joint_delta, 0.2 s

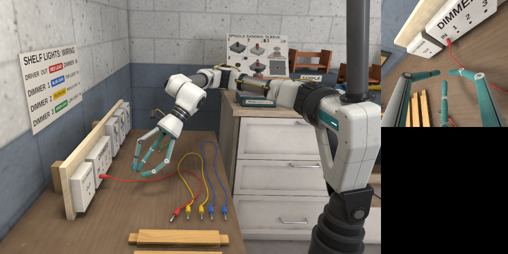R joints 109 46 -91 108 -109 55 35, 683 -19 94, 56 38 -73, -61 -41 -68, 26, tips 0 -20 199, 17 10 199, -16 10 199. Torso joints 186. Base. Camera 542 757 529, -2 -94 -35, -100 1 3

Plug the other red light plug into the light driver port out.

R483528503493614458300501t500500500i501500499m500500500 B500500500
